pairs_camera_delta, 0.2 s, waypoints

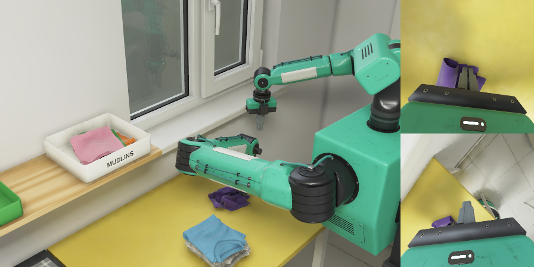R 237 -26 1981, 0 87 49, 98 -10 19, 0. L 161 224 1868, -1 87 49, 66 37 -65, 2. Base. Camera 1907, 0 -87 -49

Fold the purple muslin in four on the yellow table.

R: position x=+0 y=+1 z=+0 grip=+1 | L: position x=+0 y=-5 z=-3 rotation rx=+0.1 ry=-0.4 rz=-0.1 grip=-2 | base forward=+0 left=+0 turn_left=+0.0
